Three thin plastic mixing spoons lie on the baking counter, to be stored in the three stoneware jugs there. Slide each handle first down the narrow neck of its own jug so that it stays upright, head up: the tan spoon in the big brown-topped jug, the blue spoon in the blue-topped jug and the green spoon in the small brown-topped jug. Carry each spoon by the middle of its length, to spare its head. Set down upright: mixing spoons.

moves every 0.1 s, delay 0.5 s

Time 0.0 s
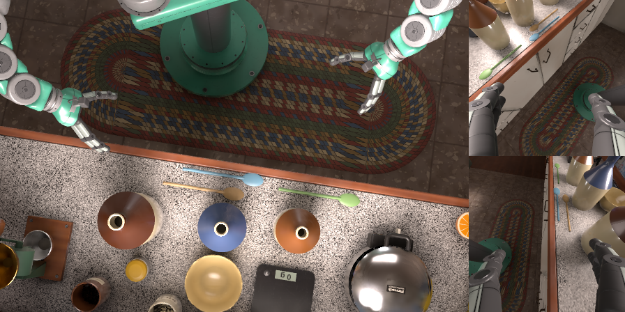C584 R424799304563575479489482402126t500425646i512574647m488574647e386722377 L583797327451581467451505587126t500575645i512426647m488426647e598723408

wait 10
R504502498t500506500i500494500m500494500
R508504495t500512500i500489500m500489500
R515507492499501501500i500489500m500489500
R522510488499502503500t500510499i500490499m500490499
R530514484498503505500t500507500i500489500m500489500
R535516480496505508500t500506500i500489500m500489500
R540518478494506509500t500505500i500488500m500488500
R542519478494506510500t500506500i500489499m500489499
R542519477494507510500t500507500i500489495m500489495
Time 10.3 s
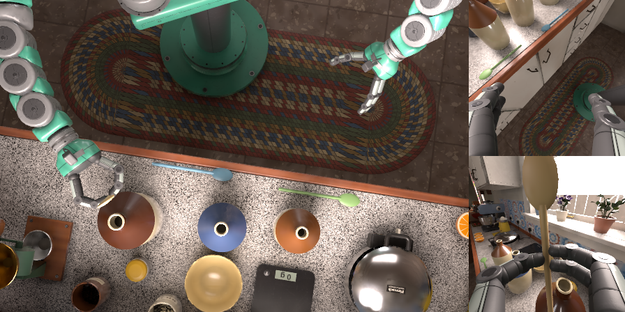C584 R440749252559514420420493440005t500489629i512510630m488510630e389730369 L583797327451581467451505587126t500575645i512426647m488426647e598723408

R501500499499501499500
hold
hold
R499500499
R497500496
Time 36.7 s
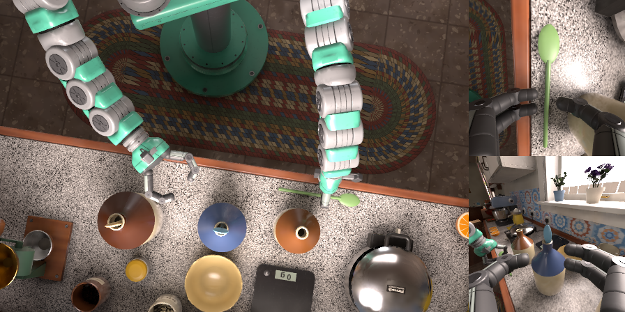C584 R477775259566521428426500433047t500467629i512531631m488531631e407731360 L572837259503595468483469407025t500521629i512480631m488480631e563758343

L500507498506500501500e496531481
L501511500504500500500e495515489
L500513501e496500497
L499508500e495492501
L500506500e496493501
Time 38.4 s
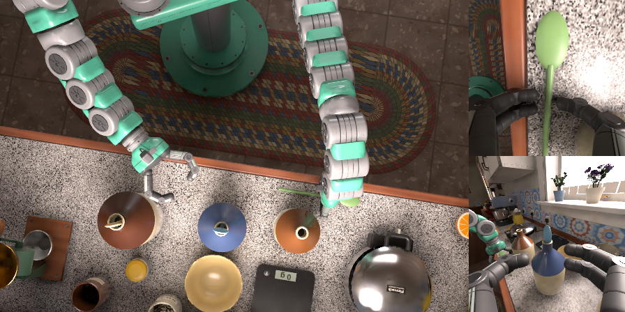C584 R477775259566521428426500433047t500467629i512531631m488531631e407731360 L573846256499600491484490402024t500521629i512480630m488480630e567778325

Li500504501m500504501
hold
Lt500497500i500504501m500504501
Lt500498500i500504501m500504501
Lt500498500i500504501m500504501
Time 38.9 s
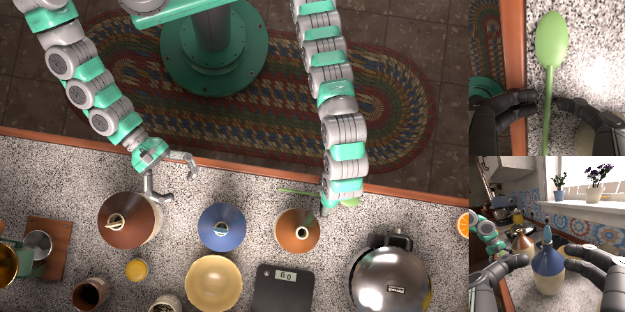C584 R477775259566521428426500433047t500467629i512531631m488531631e407731360 L573846256499600490484490402025t500521629i512480630m488480630e566777325

Lt500497500i500504501m500504501
Lt500496500i500504501m500504501
Lt500496500i500504501m500504501
Lt500501500i500504501m500504501
Lt500500499i500499500m500499500
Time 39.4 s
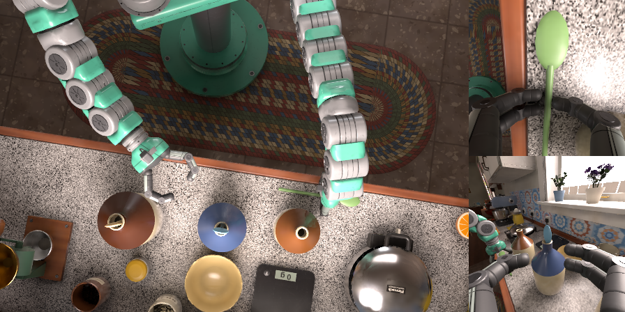C584 R477775259566521428426500433047t500467629i512531631m488531631e407731360 L573846256499600490484490402013t500516629i512486630m488486630e566777325

Lt500498498i500500499m500500499
Lt500494497i500501499m500501499
hold
L500500500i500502500m500502500
L500498500i500503500
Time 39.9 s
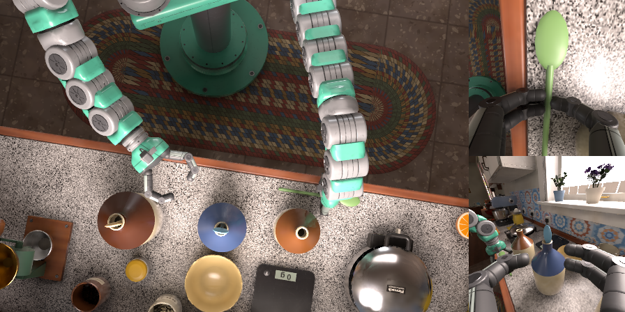C584 R477775259566521428426500433047t500467629i512531631m488531631e407731360 L573846256499600490484490402006t500514630i512491630m488491630e566777325

L500495500i500503499m500503499e497496500
L500492500t500496498i500504499m500504499e496496499
L499489500i500504498
L500486501499500499500
L499483500498502498500
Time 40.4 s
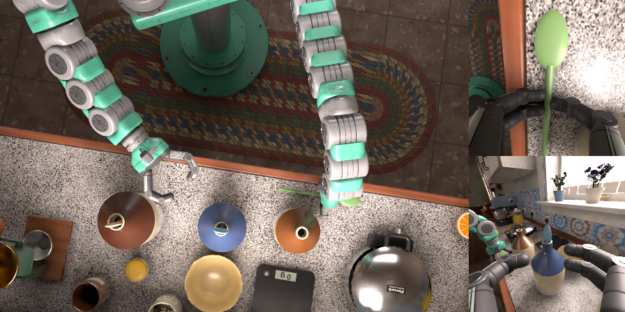C584 R477775259566521428426500433047t500467629i512531631m488531631e407731360 L573846256499600490484490402005t500512629i512490630m488490629e566777325

L498479500495504495500e494475513
L498476501493506491500e490464521
L497470502491507489500e482458526
L496467502490508489500e477458528
L496466502489508488500e474461529
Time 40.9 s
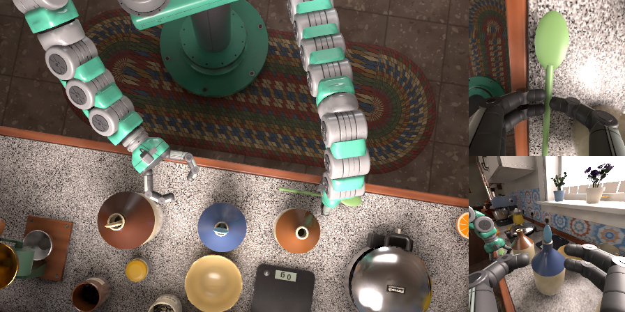C584 R477775259566521428426500433047t500467629i512531631m488531631e407731360 L573840256500599489484489402004t500512629i512491630m488491630e565774326

L496467502489508488500
L496467502489508488500
L495466501489508488500
L494466500489508488500
L493469499490509488500
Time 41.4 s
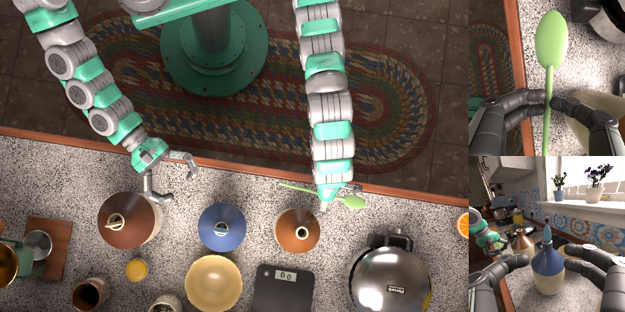C584 R477775259566522428426500433047t500467629i512531631m488531631e407731360 L572825256515595473469479407004t500512629i512491630m488491630e557756336

L493466498489509487500i500505498m500504498
L494469498489508488500
L492468498489508488500
L493471497490508488500
L492468495489508488500
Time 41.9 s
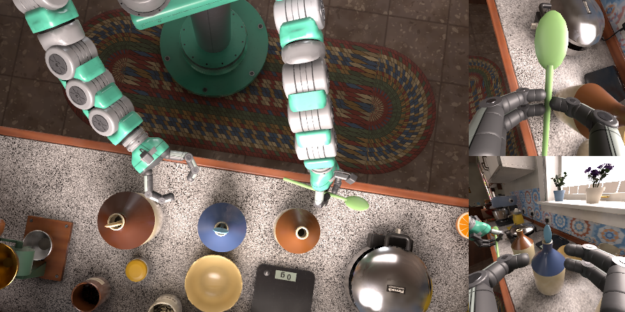C584 R477775259566521428426500433047t500467629i512531631m488531631e407731360 L569806256529582451449470419004t500512629i512491630m488491630e542740351

L493471495489508488500
L493472495489508488500
L493470494489508488500
L493473493489508488500
L493475491489509488500
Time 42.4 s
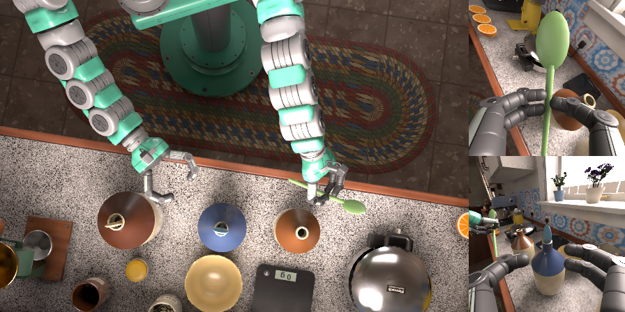C584 R477775259566521428426500433047t500467629i512531631m488531631e407731360 L566788254537562431430470435004t500512629i512491630m488491630e530734363

L493475490489509488500
L493476490488508487500
L494477489488508488500
L494479488489509488500
L495483487489508488500
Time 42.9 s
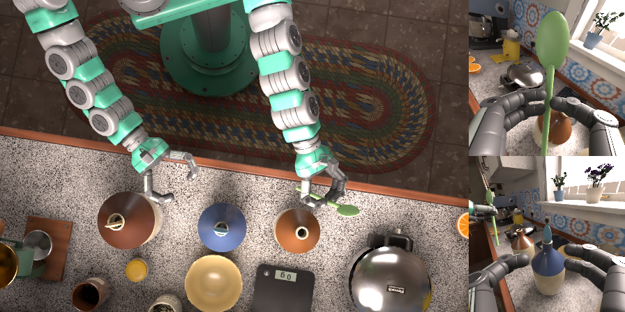C584 R477775259566521428426500433047t500467629i512531631m488531631e407731360 L562772250536538415415476453004t500512629i512491630m488491630e522733369

L496488486490508489500
L497493487491507491500t500496499i500504497m500505497e509524492
L500496491493505493500e510518493
L500497494495504496500e508512495
L500499496497503498500e505506497
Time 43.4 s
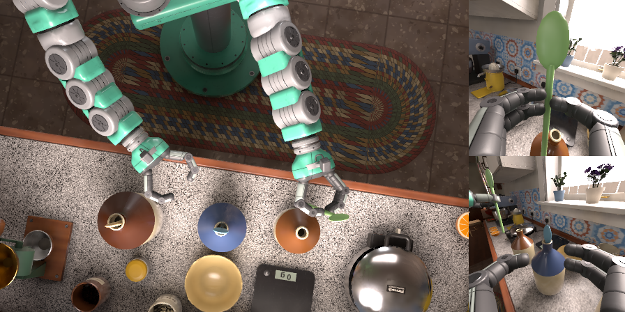C584 R477775259566521428426500433047t500467629i512531631m488531631e407731360 L558759244528512405405489471004t500512629i512491630m488491630e520740370

L501500498499501499500
hold
hold
L497500497
L494501494e502504497
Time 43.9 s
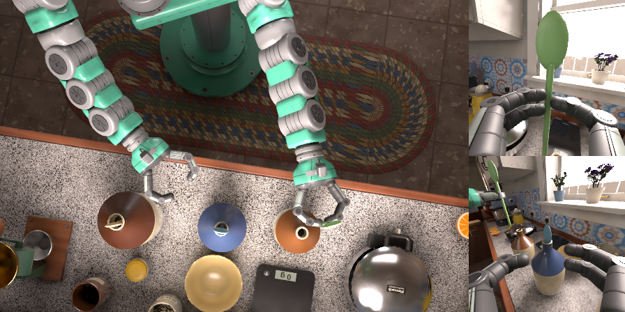C584 R477775259566521428426500433047t500467629i512531631m488531631e407731360 L557755238519497402402499481004t500513630i512492630m488492630e523751367

L491503491501500500500e503502495
L486502488e502496492
L486505488502500500500e500491490
L492512490503500500500e499493490
L495515494e499498492
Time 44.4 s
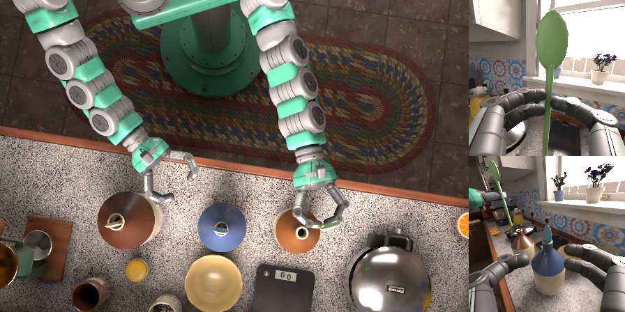C584 R477775259566521428426500433047t500467629i512531631m488531631e407731360 L556755237519496402402500481004t500513630i512492630m488492630e524752366

L498515498e497502496
L500514500
R500500500 L501515500
L500518500
L500524501e496507496
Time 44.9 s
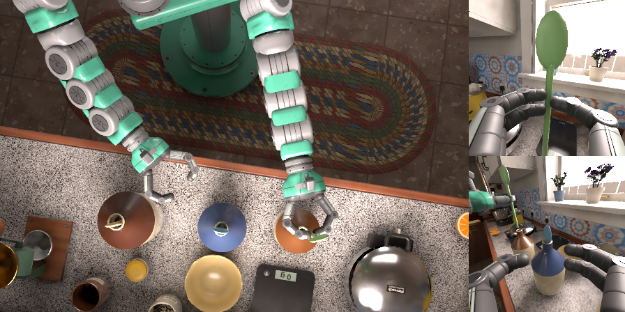C584 R477775259566521428426500433047t500467629i512531631m488531631e407731360 L551759231519500402402500481004t500513630i512492630m488492630e525750362

L500530501e495507494
L501535501
R500500500 L499533501
L500530502
L500525501
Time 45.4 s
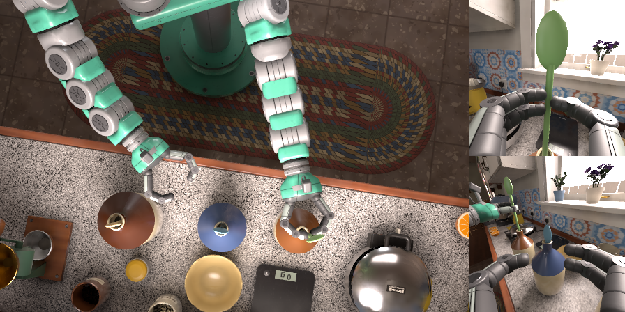C584 R477775259566521428426500433047t500467629i512531631m488531631e407731360 L550768231519500402402500481004t500513630i512492630m488492630e524753360

L499518500t500494497i500503498m500503498
L499511500
hold
L500501500
hold
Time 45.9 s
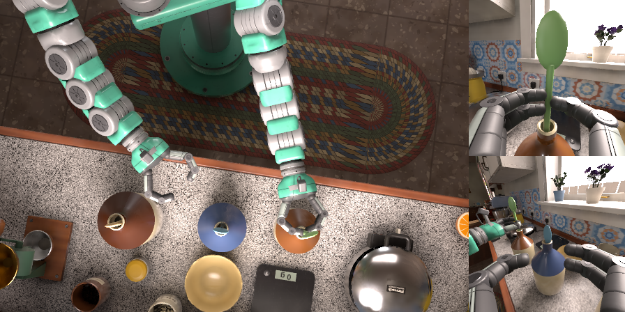C584 R477775259566521428426500433047t500467629i512531631m488531631e407731360 L550785232518500402402500482004t500513630i512492630m488492630e522760357

hold
Lt500497498i500502499m500502499
Lt500499500i500501500m500501500
Lt500501500i500499500m500499500
Lt500502500i500498500m500498500
Lt500502500i500497500m500497500
Lt500503500i500497500m500497500
Lt500507499i500492500m500493500
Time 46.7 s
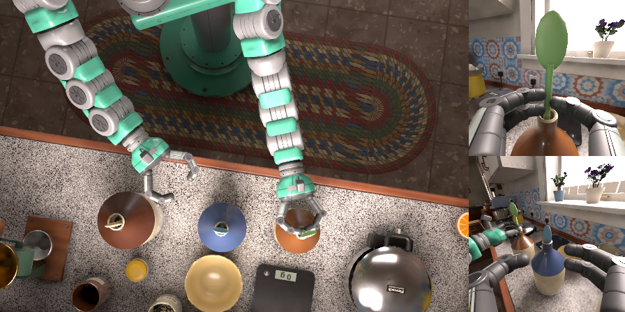C584 R477775259566521428426500433047t500467629i512531631m488531631e407731360 L550789232519500402402500481004t500512630i512491630m488491630e521763356

Lt500512500i500487500m500488500
Lt500513499i500485500m500485500
Lt500509500
hold
hold
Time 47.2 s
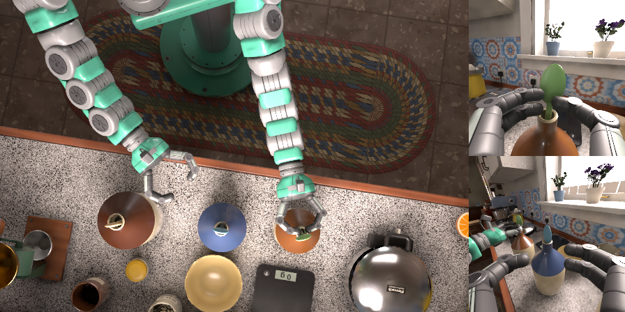C584 R477775259566521428426500433047t500467629i512531631m488531631e407731360 L550789232519500402402500481011t500516631i512488630m488488630e521763356

hold
hold
hold
hold
L499499504t500504499i500496500m500496500
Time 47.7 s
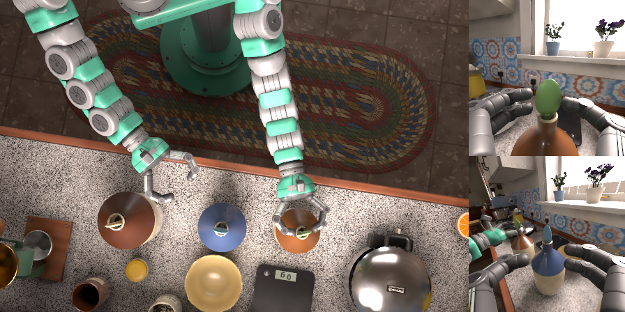C584 R477775259566521428426500433047t500467629i512531631m488531631e407731360 L550789232519500402402500481039t500529630i512473630m488473630e521763356

L498498509
L497497515
L497495521501499500500e485487515
L496492529504499501500e482477522
L493490536507500502500
L493488539509500502500
L493487539510499502500
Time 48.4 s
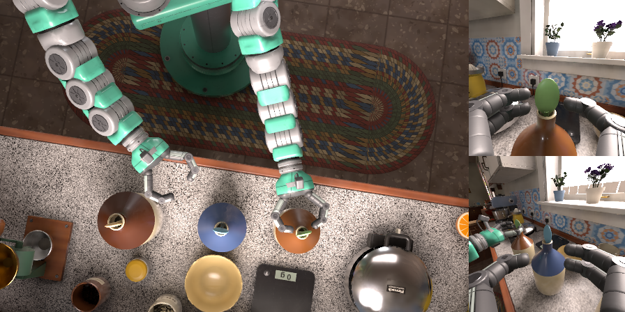C584 R477775259566521428426500433047t500467629i512531631m488531631e407731360 L549789234518500402402500482046t500532629i512469630m488469630e520763357

L494489534510499502500
L495490528508499501500
L496494518506500501500
L498496511
L499498505
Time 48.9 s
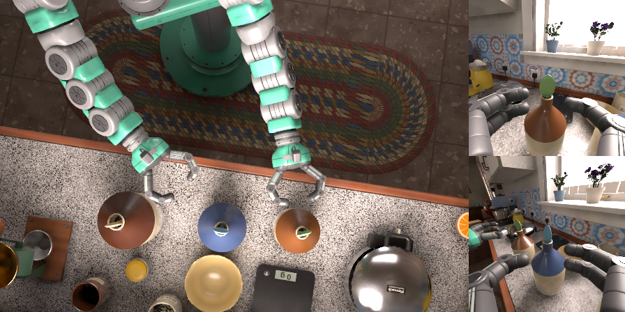C584 R477775259566521428426500433047t500467629i512531631m488531631e407731360 L546784252518510402402500482048t500533629i512468630m488468630e512750370

L500500502501499500500
hold
L501500500
hold
hold
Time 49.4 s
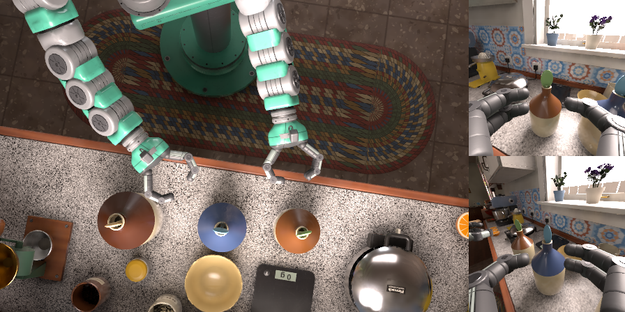C584 R477775259566521428426500433047t500467629i512531631m488531631e407731360 L544780264518520404402500482048t500533629i512468630m488468630e512736383

hold
hold
hold
hold
hold
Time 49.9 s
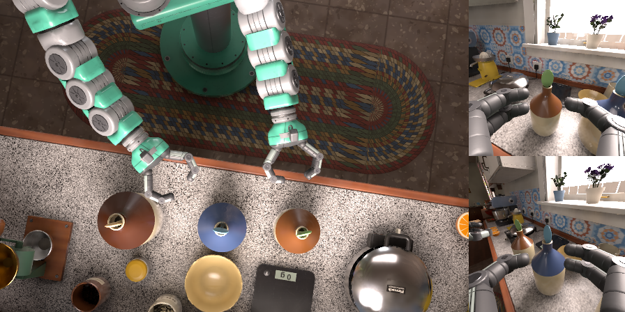C584 R477775259566521428426500433047t500467629i512531631m488531631e407731360 L544780264519521404402500481048t500533629i512468630m488468630e512736383

hold
hold
hold
hold
hold
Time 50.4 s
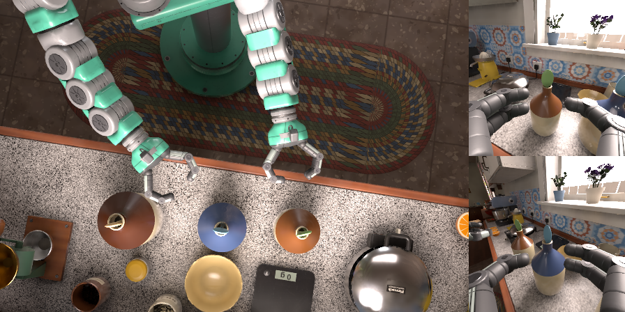C584 R477775259566521428426500433047t500467629i512531631m488531631e407731360 L544780264519521404402500481048t500533629i512468630m488468630e512736383

done
